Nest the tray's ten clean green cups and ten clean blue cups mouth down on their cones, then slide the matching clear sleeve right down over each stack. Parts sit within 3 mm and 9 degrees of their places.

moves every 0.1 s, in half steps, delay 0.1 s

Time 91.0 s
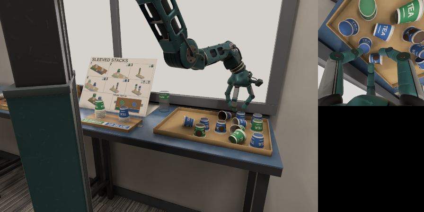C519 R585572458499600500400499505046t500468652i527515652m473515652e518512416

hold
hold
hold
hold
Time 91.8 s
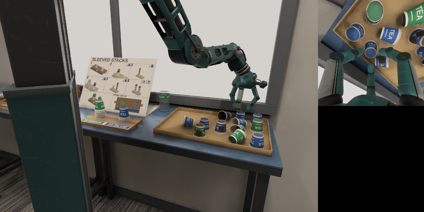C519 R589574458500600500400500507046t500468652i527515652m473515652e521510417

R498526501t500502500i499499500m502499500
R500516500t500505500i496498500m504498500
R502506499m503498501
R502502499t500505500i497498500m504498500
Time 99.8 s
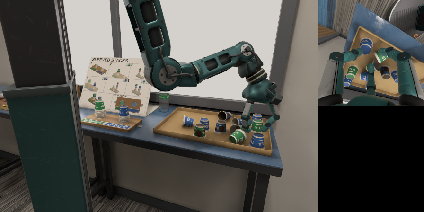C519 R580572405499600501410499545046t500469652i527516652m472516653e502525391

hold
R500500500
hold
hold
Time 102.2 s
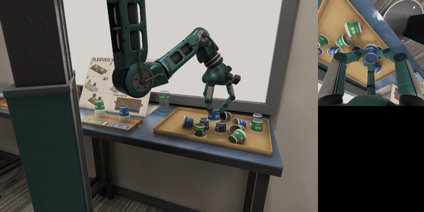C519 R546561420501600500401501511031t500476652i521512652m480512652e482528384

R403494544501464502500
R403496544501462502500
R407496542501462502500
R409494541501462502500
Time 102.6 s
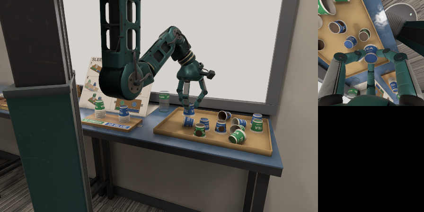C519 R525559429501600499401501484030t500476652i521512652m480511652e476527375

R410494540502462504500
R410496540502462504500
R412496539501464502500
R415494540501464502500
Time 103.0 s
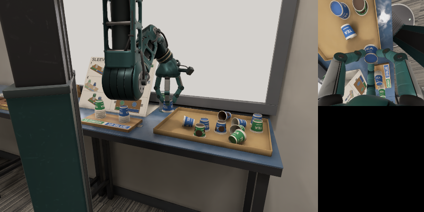C519 R506558438501600500410501457030t500476652i520512652m480511652e478527370

R413494541499462503500
R410496543499462503500
R407494542501462502500
R405494543501462502500
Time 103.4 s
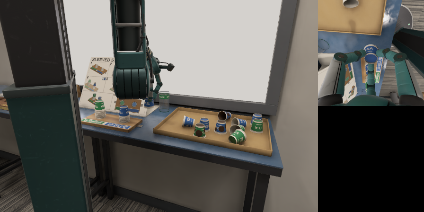C519 R487557446501600500425500434030t500476652i520512652m480511652e482527375

R403496544501464502500
R403498544499466503500
R420504537499472503500t500505498i495496498m505496498
R444514527501480502500
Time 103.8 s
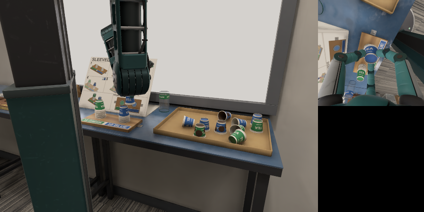C519 R467556455501600500445500417030t500476652i520512652m480511652e480528385

R469514514501488502500
R488506504
hold
hold
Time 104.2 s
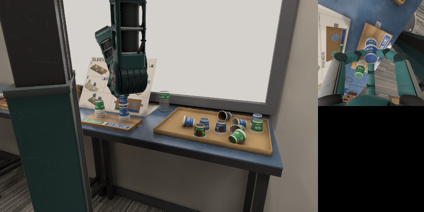C519 R461558458500600500451500413030t500477652i520512652m480511652e479527389

R500518500
R500538500
R502546499
R500542500
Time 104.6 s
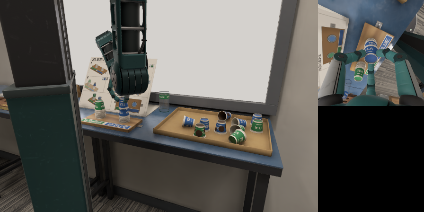C519 R461563458500600500451500413030t500477652i520512652m480511652e479527387

R500534500
R500524500t500504499i496497499m504497499
R500516500t500501500i498499500m501499500
Rt500499500i500500499m500500499
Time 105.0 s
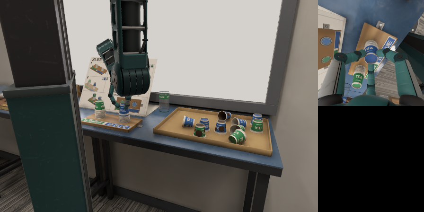C519 R461569458500600500451500413031t500476652i521512652m480512652e480527385

Rt500499500i501500500m500500499
Rt500498499i501501499m499501499
Rt500498500i502501500m498501500
Rt500495500i504502500m495503500
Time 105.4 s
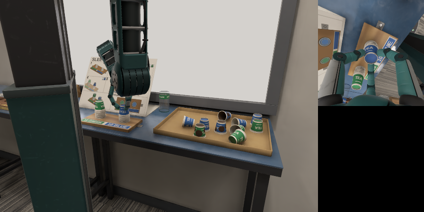C519 R461570458500600500451500413035t500474652i523513652m478513652e481528385

R500500500i504503500
hold
Rt500498500i502501500
R500482500m499501501
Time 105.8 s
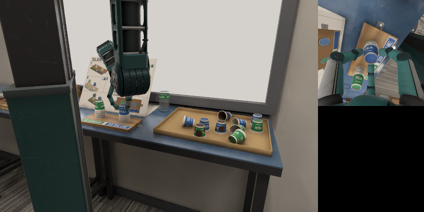C519 R461570458500600500451500413044t500470652i527515652m474515652e481528385

R502458499i500500501
R522454495500508500500
R553462490499516498500
R581480487499524498500
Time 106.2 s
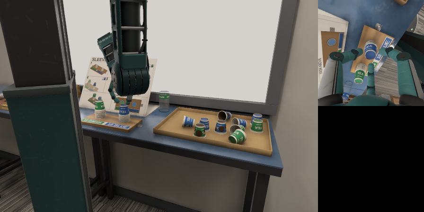C519 R464562457500600500447500415046t500469652i527516653m473516653e480528386

R596494486500530500500
R603504482500534500500
R603508482499534498500
R603510482499534498500
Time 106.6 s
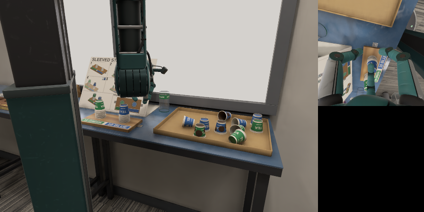C519 R485561454500600500430500429046t500469652i527516653m473516653e482528381

R604510484499536498500
R604510484501536497500
R604510484501534497500
R604510484499532498500
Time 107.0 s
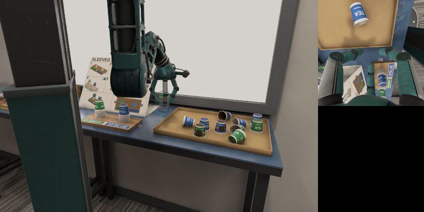C519 R508563450499600500413499450046t500469652i527516653m473516653e481527380

R605510486499532498500
R604512484501532497500
R604510484501530497500
R604510484499530498500
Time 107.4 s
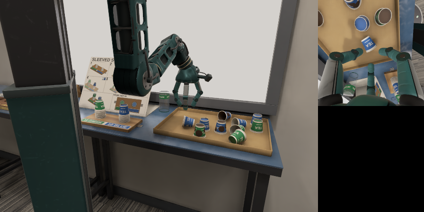C519 R530566446499600500404499472046t500469652i527515653m473516653e482528385

R605510486499528498500
R605510486498526496500
R604508484500526496500
R604508484501526497500
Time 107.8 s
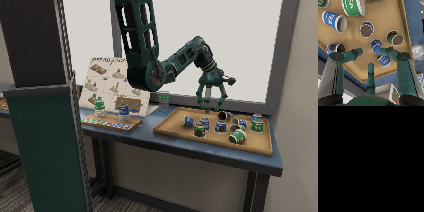C519 R553568443499600500400499492046t500469652i527515653m473516653e490526394

R605510486499524498500
R604510484499524498500
R604510484501522497500
R603510485501520497500
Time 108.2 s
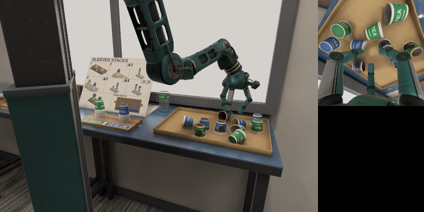C519 R575570439499600500401499511046t500469652i527515653m473516653e504523401

R601510486499520498500
R584508488499518498500
R559508492501512497500
R532506497501506497500
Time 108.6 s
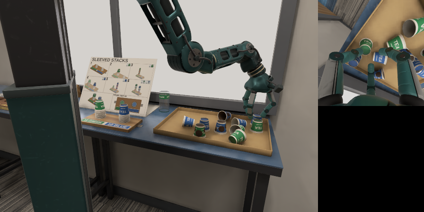C519 R594572436499600500403499524046t500469652i527515653m473516653e520515406

hold
hold
hold
R500516500
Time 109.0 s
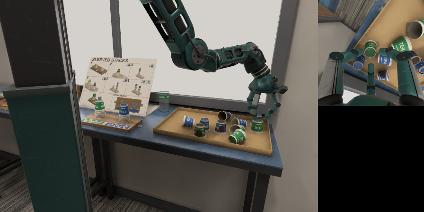C519 R597573435500600500403500526046t500469652i527515653m473516653e523513407

R500530500t500502501i499499500m502499500
R500532500t500502499i495497498m505497498
R500524500t500501500i498499500m502499500
R500514500t500505500i496498500m504498500
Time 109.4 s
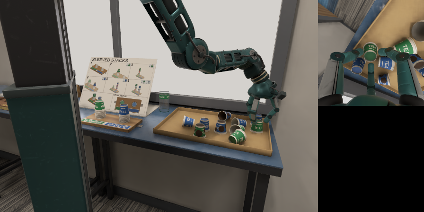C519 R597578435500600500403500526041t500470652i524514652m475514652e523513407

R500508500t500504501i497498501m503498501
Rt500504500i496498500m504498500
R498498501t500505500i496498500m504497500
R496478502t500503499i496498498m504498498
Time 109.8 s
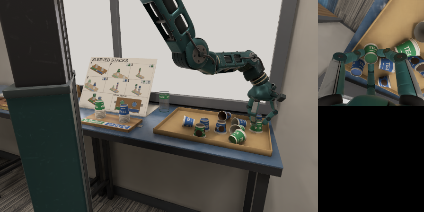C519 R597580435500600500403500526034t500474653i522513653m478513653e523513407

R490452503500498500500t500505498i493496497m507496497
R468432508500492500500
R440428511498488501500t500505498
R416446517498482501500
